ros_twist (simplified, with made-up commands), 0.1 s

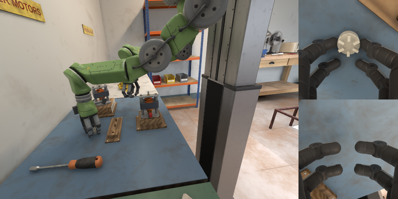R 348 -186 891, 0 0 -100, -49 -87 0, 17, tips 18 -17 131, 18 17 131, -18 16 130, -18 -16 130. L 529 58 835, 0 -1 -100, -55 83 -1, 28, tips 18 22 147, 18 -22 147, -18 -19 146, -18 20 146. Base. Camera 311 593 1174, -8 -93 -37, -99 11 -6

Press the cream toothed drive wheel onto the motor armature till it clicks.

right_twist: {linear: {x: 0.000, y: 0.000, z: 0.000}, angular: {x: 0.00, y: 0.00, z: 0.00}}
right_gripper: {position: 0.018}
right_thumb: {thumb_x: 0.000, thumb_y: 0.000, thumb_z: 0.000}
right_index: {index_x: 0.000, index_y: 0.000, index_z: 0.000}
right_middle: {middle_x: 0.000, middle_y: 0.000, middle_z: 0.000}
right_ring: {ring_x: 0.000, ring_y: 0.000, ring_z: 0.000}
left_twist: {linear: {x: 0.000, y: 0.000, z: 0.000}, angular: {x: 0.00, y: 0.00, z: 0.00}}
left_gripper: {position: 0.028}
left_thumb: {thumb_x: 0.000, thumb_y: 0.000, thumb_z: 0.000}
left_index: {index_x: 0.000, index_y: 0.000, index_z: 0.000}
left_middle: {middle_x: 0.000, middle_y: 0.014, middle_z: 0.000}
left_ring: {ring_x: 0.000, ring_y: -0.014, ring_z: 0.000}
cmd_vel: {linear: {x: 0.000, y: 0.000}, angular: {z: 0.00}}
